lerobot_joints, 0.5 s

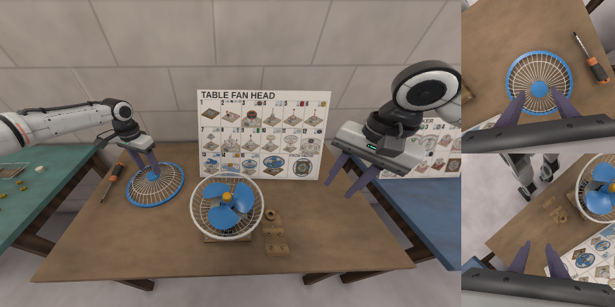R joints 87 67 -73 119 96 -103 102, 380 -300 229, 0 0 -100, 76 65 0, 41. L joints 93 38 -109 64 101 -76 1, 580 311 99, -1 -1 -100, 39 92 -1, 68. Torso joints 397. Base. Camera 153 -3 571, 73 -3 -68, -4 -100 0
{"right_j1.pos": 87.1, "right_j2.pos": 67.4, "right_j3.pos": -73.5, "right_j4.pos": 119.4, "right_j5.pos": 96.1, "right_j6.pos": -102.6, "right_j7.pos": 101.6, "right_grip.pos": 32, "left_j1.pos": 93.2, "left_j2.pos": 37.5, "left_j3.pos": -109.3, "left_j4.pos": 63.5, "left_j5.pos": 100.7, "left_j6.pos": -75.8, "left_j7.pos": 1.3, "left_grip.pos": 53, "t1.pos": 396.7, "forward.pos": 0.0, "left.pos": 0.0, "turn_left.pos": 0.0}

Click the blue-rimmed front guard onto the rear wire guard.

{"right_j1.pos": 87.1, "right_j2.pos": 67.4, "right_j3.pos": -73.5, "right_j4.pos": 119.5, "right_j5.pos": 96.1, "right_j6.pos": -102.6, "right_j7.pos": 101.8, "right_grip.pos": 32, "left_j1.pos": 93.0, "left_j2.pos": 37.6, "left_j3.pos": -109.4, "left_j4.pos": 63.6, "left_j5.pos": 100.3, "left_j6.pos": -75.4, "left_j7.pos": 1.9, "left_grip.pos": 53, "t1.pos": 396.7, "forward.pos": 0.0, "left.pos": 0.0, "turn_left.pos": 0.0}
